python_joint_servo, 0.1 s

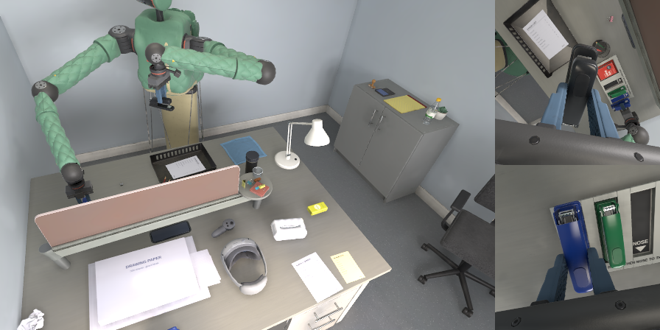R joints 77 28 -99 69 84 -70 12, 936 -166 109, 2 2 -100, -51 86 0, 27. L joints 102 50 -81 118 105 -103 -31, 652 190 592, 0 0 -100, 98 -20 0, 27. Torso joints 794. Base. Camera 1841 676 1345, -74 -4 -68, -12 99 7
right.servo_j([1.344, 0.493, -1.731, 1.212, 1.462, -1.219, 0.215])
right.gripper.move(0.027)
left.servo_j([1.781, 0.870, -1.408, 2.053, 1.835, -1.789, -0.549])
left.gripper.move(0.027)
torso.move(0.794)
base.move(0.000, 0.000, 0.000)

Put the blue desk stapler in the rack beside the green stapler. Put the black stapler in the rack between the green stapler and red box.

right.servo_j([1.317, 0.481, -1.720, 1.186, 1.431, -1.153, 0.210])
right.gripper.move(0.018)
left.servo_j([1.781, 0.869, -1.407, 2.052, 1.835, -1.790, -0.549])
left.gripper.move(0.018)
